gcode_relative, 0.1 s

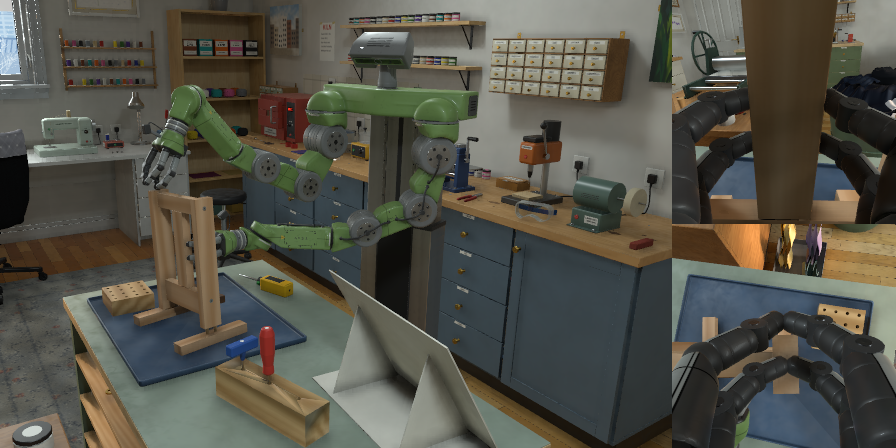R 661 -341 388, 53 -3 -85, -17 -98 -7, 0, tips 19 -6 147, 18 6 147, -18 8 144, -18 -4 144. L 668 -217 226, 98 -18 5, -17 -98 -9, 42, tips 19 31 143, 18 -28 144, -18 -27 144, -18 31 145. Base. Camera 1688 1002 747, -78 -56 -28, -58 81 2

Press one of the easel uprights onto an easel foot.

T1 G91 G1 X-0.4 Y0.1 Z-0.9
T2 G91 G1 X-0.1 Y0.0 Z-2.9 A0.0 B0.0 C0.0 S27.6
